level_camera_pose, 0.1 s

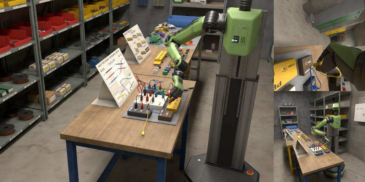R 205 764 1656, -56 80 -19, 29 -3 -96, 2, tips 12 34 124, 17 56 126, 6 45 62, -10 43 55. Base. Camera 1676, 0 40 92, 100 -1 0
R551691664444580481529497404002t500500500i500500500m500500500r500500500 B500500500

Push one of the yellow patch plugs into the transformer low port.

R551696662444579478528493404000t503512497i501489496
